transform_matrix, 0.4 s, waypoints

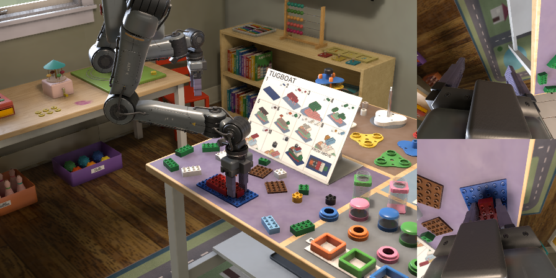R 266 -311 26, 0 0 -100, -85 -53 0, 41. L 233 315 140, 0 0 -100, 0 -100 0, 94. Base. Camera -49 -1819 952, 14 89 -44, 99 -17 -3
right matrix: 0.533 -0.846 -0.002 0.266 -0.846 -0.533 0.005 -0.311 -0.005 0.000 -1.000 0.026; gripper: 0.041
left matrix: 1.000 0.000 0.000 0.233 0.000 -1.000 0.000 0.315 0.000 0.000 -1.000 0.140; gripper: 0.094
base: 0.000 0.000 0.000

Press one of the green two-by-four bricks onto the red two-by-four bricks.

right matrix: 0.525 -0.851 -0.002 0.269 -0.851 -0.525 0.005 -0.315 -0.005 -0.001 -1.000 0.035
